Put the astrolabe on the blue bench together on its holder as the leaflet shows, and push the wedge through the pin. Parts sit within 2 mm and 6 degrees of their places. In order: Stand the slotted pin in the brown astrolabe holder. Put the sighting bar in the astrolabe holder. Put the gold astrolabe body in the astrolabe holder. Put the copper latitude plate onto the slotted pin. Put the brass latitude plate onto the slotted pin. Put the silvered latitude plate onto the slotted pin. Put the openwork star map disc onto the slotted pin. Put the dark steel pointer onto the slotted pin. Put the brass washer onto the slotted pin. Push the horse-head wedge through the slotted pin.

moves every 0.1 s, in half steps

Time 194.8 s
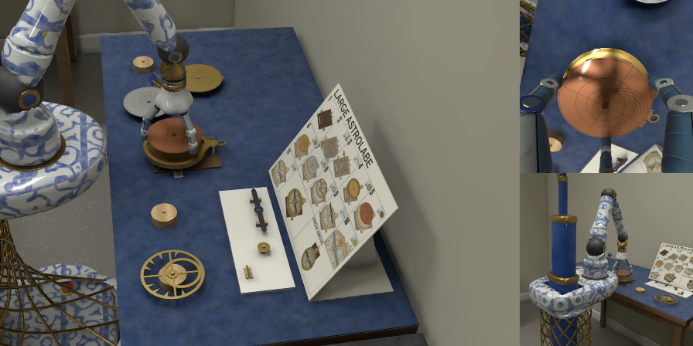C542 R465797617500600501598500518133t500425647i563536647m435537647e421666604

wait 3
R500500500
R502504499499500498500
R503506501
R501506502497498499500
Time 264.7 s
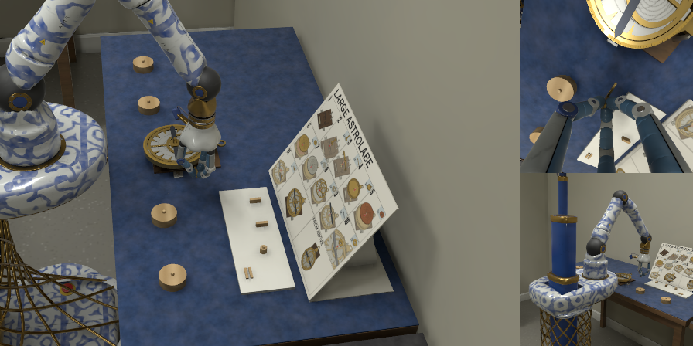C542 R481794581496600500598504518001t500489646i507504645m493504646e431668590

R452498592
R454500588t500511494i497493497m503493497
R459502581501500502500
R469510560
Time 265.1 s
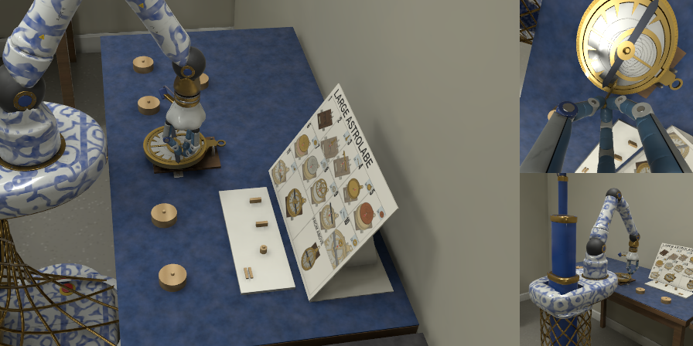C542 R471794600495600500598505518001t500490646i507504646m493504646e425666598

R480518539
R491522520
R495520508501498502500
R498512501
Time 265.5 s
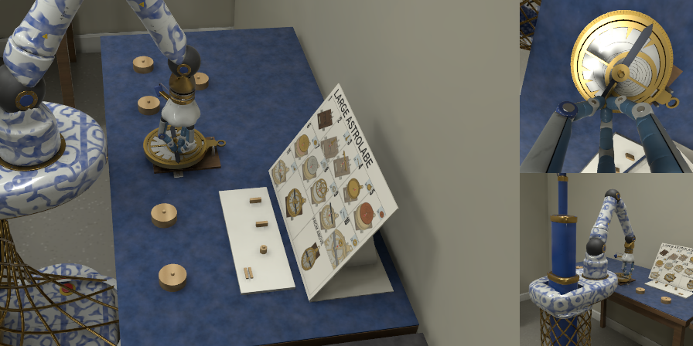C542 R469798605494600500598506519001t500490646i507504646m493504646e426667601

R500504500
hold
hold
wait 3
R499502503
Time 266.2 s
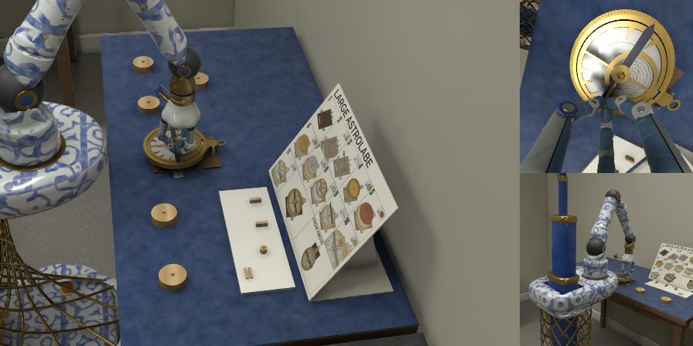C542 R469799605494600501598506519001t500490646i507504646m493504646e427668601

R499502506500502500500
R497502507
R499502506
hold
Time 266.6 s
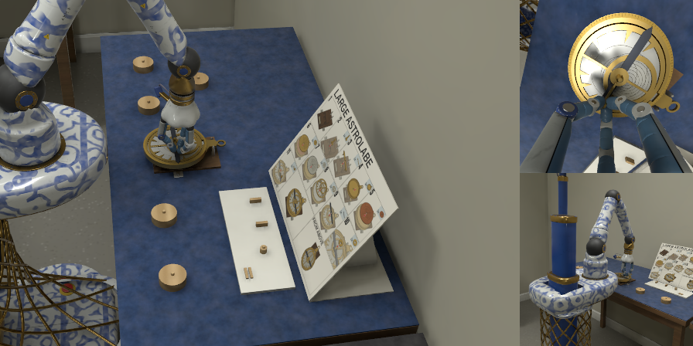C542 R468799607494600501598506518001t500490646i507504646m493504646e427668601

R499500503
hold
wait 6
R499498503
R499500506
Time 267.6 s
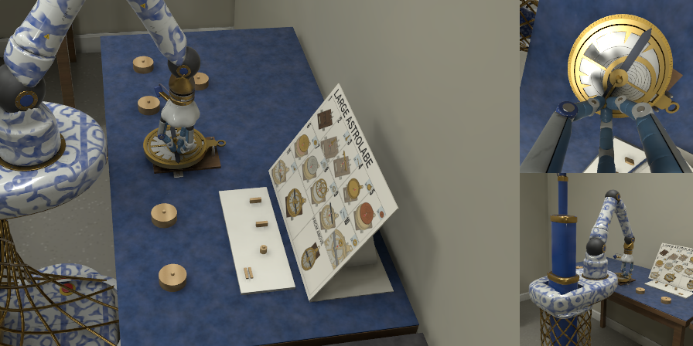C542 R468799607494600501598506518001t500490646i507504646m493504646e427668602

R499500506
R499500506
hold
hold
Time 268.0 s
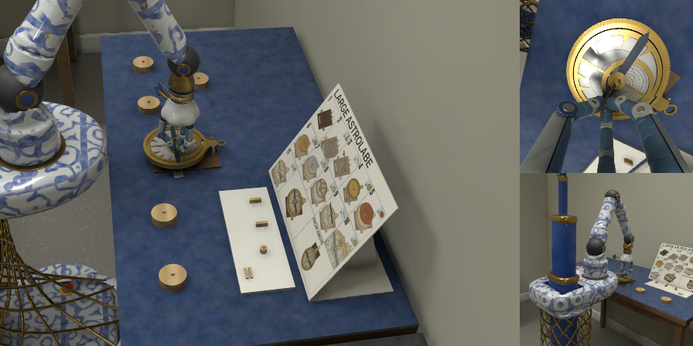C542 R468799608494600500598506518001t500490646i507504646m493504646e427668602

hold
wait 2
R500500504
R498500508
R497500511
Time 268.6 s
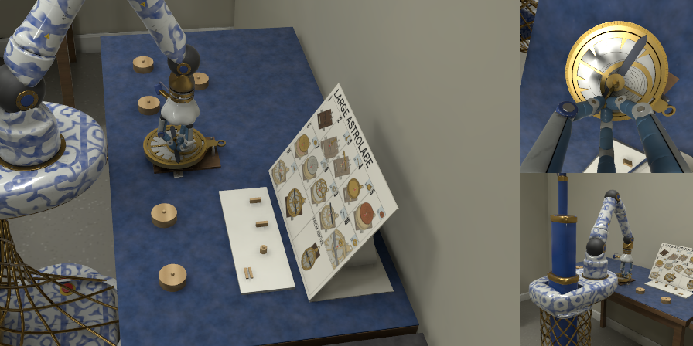C542 R468799609494600500598506518001t500490646i507504646m493504646e426668603

R496500512
R497500514
R497500514
R497500511
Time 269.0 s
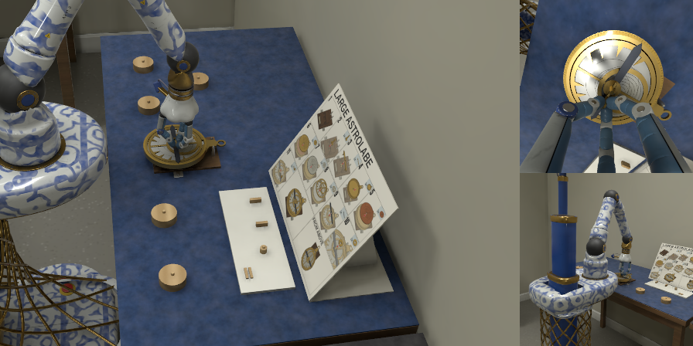C542 R467800612494600500598506518001t500490646i507504646m493504646e426668604

R499500510
hold
hold
R500500500
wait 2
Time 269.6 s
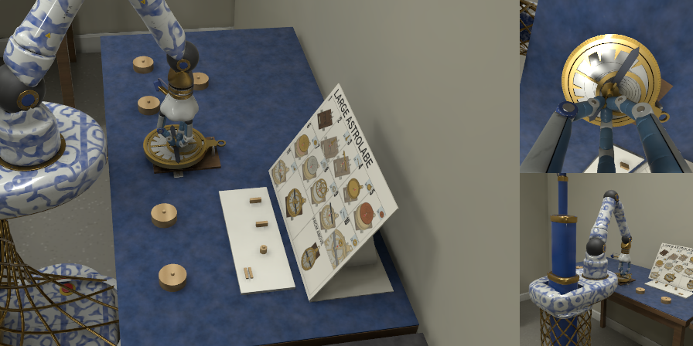C542 R467800613494600501598506518001t500490646i507504646m493504646e426668604

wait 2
Rt500506497i498496498m501496498
Rt500501500i499500500m501500500
Rt500499500i501500500m499500500
Rt500498500i502501500m498501500
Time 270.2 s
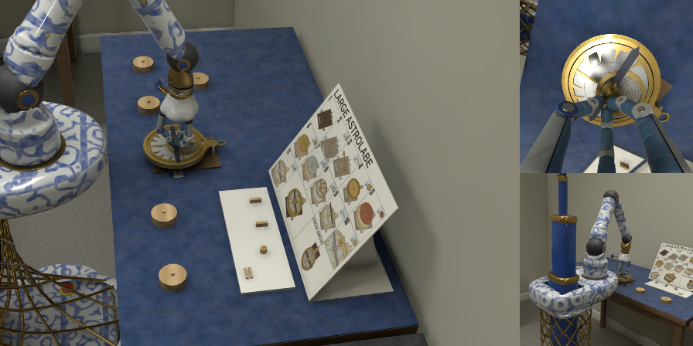C542 R467800613494600501598506518004t500488647i507505646m493505646e426668604

Ri503501500m498501500
Rt500498500i503501500m497501500
Rt500497499i504501500m497501500
Ri503502500m496502500
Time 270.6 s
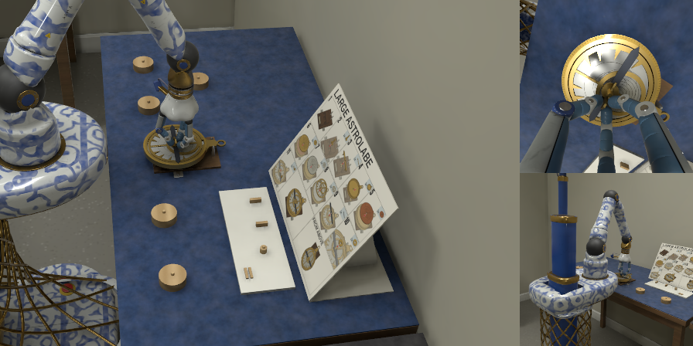C542 R467800613494600501598506518010t500485646i510506646m490506646e426668604

Rt500499500
hold
Ri501500500
Ri501500500
Ri501500501
Rm499500501
hold
R500494500i501500500
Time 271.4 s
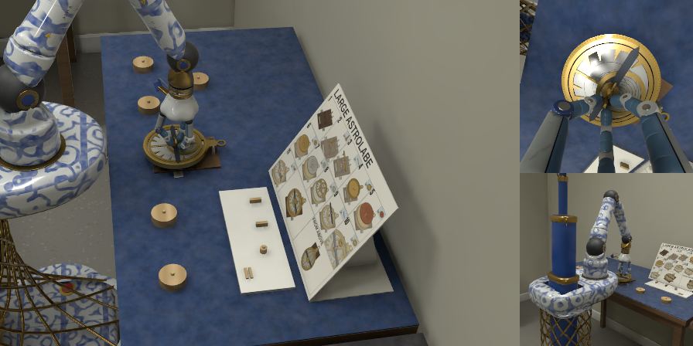C542 R467800613494600501598506518015t500485647i513508647m486508647e426668604

R500484500
R499468498
R497454499
R492446498t500495500i504503500m496503500
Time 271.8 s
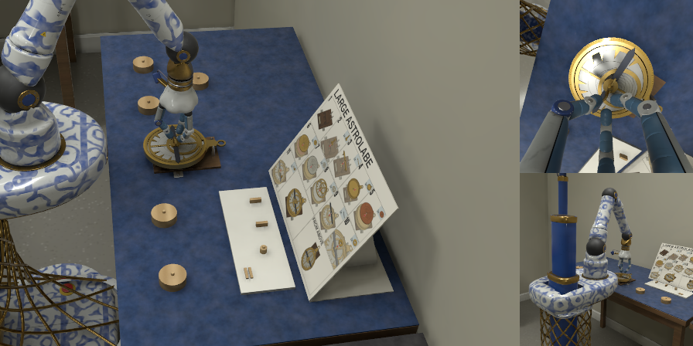C542 R467792613494600501598506518016t500484647i514508647m486508647e422665602

R481444496t500489500i509506500m491505500
R464442492501500502500t500484500i513508500m487508500
R447434486t500487500i512507500m488507500
R438432485
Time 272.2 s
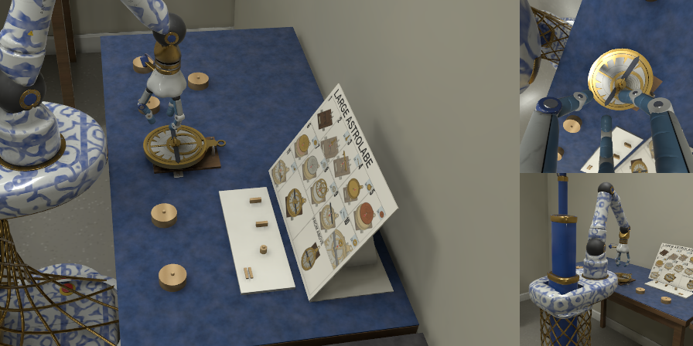C542 R458779611494600501598506518046t500468647i526515647m474515647e409658595

R438436485
R450450489
R467466492
R481482496
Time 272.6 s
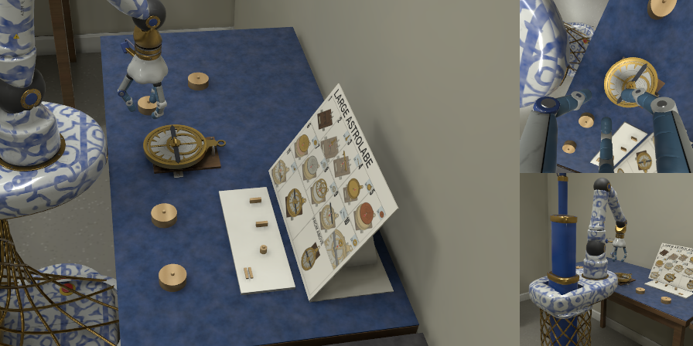C542 R449769609494600501598506518050t500467647i529517647m471517647e396654584

hold
hold
hold
hold
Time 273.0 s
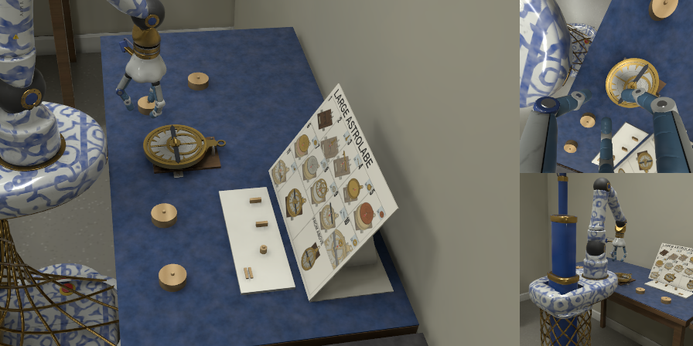C542 R449769609493600501598506518051t500467647i529517647m471517647e395654583

hold
hold
hold
hold
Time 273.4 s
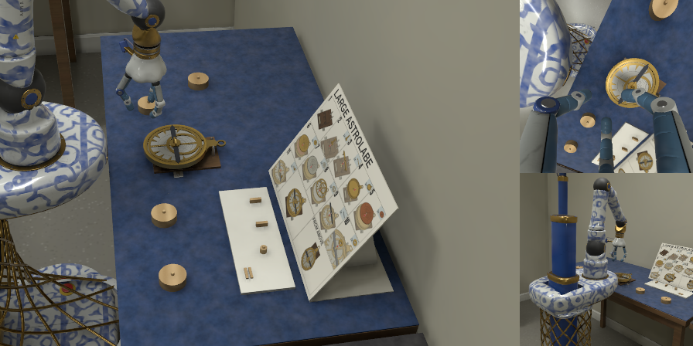C542 R449769609493600501598506518051t500467647i529517647m471517647e395654583

hold
hold
hold
hold
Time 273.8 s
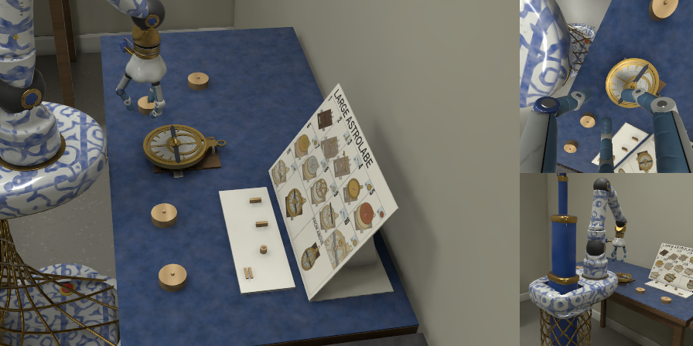C542 R449769609493600501598506518051t500467647i529517647m471517647e395654583

done
